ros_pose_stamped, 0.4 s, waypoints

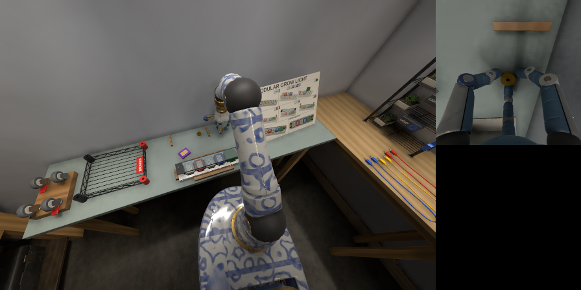R 589 33 17, 0 0 -100, 94 -33 1, 31, tips 0 -23 147, 21 12 147, -20 12 147. Base. Camera 12 140 673, 57 -9 -81, -15 -99 0
pose: {position: {x: 0.5889, y: 0.0326, z: 0.0166}, orientation: {x: 0.816, y: 0.578, z: 0.001, w: 0.003}}
gripper: {position: 0.0311}
thumb: {thumb_x: 0.0000, thumb_y: -0.0231, thumb_z: 0.1470}
index: {index_x: 0.0209, index_y: 0.0119, index_z: 0.1468}
middle: {middle_x: -0.0204, middle_y: 0.0116, middle_z: 0.1468}
base: {forward: 0.0000, left: 0.0000, turn_left: 0.000}

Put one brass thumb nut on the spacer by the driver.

pose: {position: {x: 0.5890, y: 0.0332, z: 0.0155}, orientation: {x: 0.816, y: 0.578, z: 0.001, w: 0.003}}
gripper: {position: 0.0079}
thumb: {thumb_x: 0.0000, thumb_y: -0.0116, thumb_z: 0.1425}
index: {index_x: 0.0073, index_y: 0.0039, index_z: 0.1408}
middle: {middle_x: -0.0066, middle_y: 0.0038, middle_z: 0.1410}
base: {forward: 0.0001, left: 0.0000, turn_left: 0.000}
